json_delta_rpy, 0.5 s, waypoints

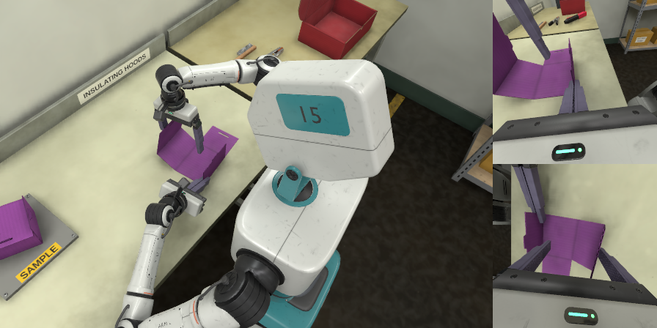R 484 -140 74, -15 -1 -99, 99 4 -15, 120. L 362 -86 19, 3 -87 -50, -100 -4 0, 1. Base. Camera -4 467 1077, 22 -53 -82, -85 -51 10

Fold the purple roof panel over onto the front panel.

{"right": {"position": {"x": -74.2, "y": -2.4, "z": 38.3}, "rotation": {"roll": 0.0, "pitch": 0.7, "yaw": 0.0}}, "left": {"position": {"x": 1.1, "y": 0.7, "z": -3.0}, "rotation": {"roll": 0.3, "pitch": -0.1, "yaw": 0.3}, "grip": 0.00}}
